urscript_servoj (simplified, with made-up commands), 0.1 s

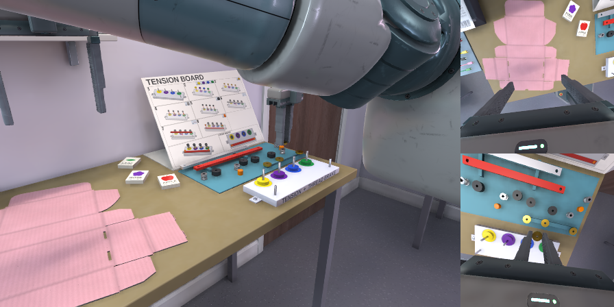R joints 88 35 -92 119 -94 88 -107, 514 -132 90, 0 -1 -100, 19 -98 1, 26. L joints 137 74 -122 113 106 -98 36, 471 473 270, 0 0 -100, 0 -100 0, 128. Torso joints 670. Base. Camera -106 539 380, 75 -56 -35, -60 -80 0
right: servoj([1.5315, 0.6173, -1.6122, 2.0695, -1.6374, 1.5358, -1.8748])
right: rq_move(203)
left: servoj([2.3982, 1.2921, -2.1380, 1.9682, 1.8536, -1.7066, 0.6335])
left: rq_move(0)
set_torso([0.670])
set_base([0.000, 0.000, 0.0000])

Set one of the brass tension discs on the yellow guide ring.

right: servoj([1.5288, 0.4746, -1.6076, 2.1034, -1.6338, 1.5451, -1.6993])
right: rq_move(255)
left: servoj([2.4001, 1.2919, -2.1368, 1.9681, 1.8554, -1.7086, 0.6339])
set_base([0.000, 0.000, 0.0001])
